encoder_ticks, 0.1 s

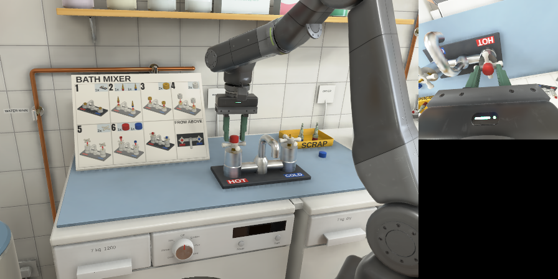R joints 14 31 78 0 70 32, 534 -182 141, 0 0 -100, 71 70 0, 36. Torso joints 410. Base. Camera 71 589 471, 54 -76 -36, -81 -59 3
2203,2405,2941,2047,2848,2409,36,410,0,0,2048

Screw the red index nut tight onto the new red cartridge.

2203,2404,2940,2047,2849,2113,36,410,0,0,2048
